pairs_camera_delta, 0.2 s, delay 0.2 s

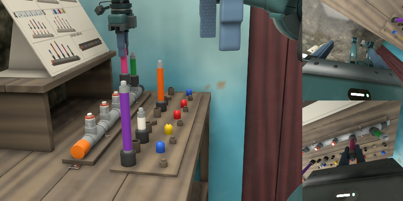R -89 -156 1083, 3 96 29, 29 -29 91, 19. L 79 -81 401, 4 96 29, -2 -29 96, 110. Base. Camera 365, -4 -96 -29

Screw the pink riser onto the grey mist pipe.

R: position x=+0 y=+4 z=+0 rotation rx=+0.0 ry=+0.1 rz=+0.0 grip=-19 | L: position x=+0 y=+0 z=+0 | base forward=+0 left=+0 turn_left=+0.0
